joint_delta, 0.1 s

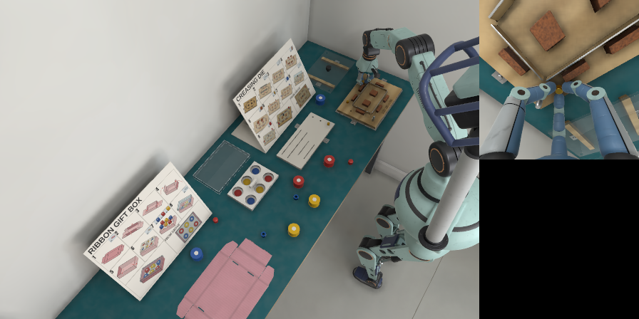R joints 42 59 65 5 51 -69, 459 -434 30, 0 0 -100, 91 41 0, 12, tips 0 -14 146, 12 7 146, -11 6 146. Torso joints 292. Base. Camera 52 911 1443, 38 -39 -84, -80 -59 -8

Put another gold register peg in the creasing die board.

R500500499500500500503t500499500i501500500m499500500
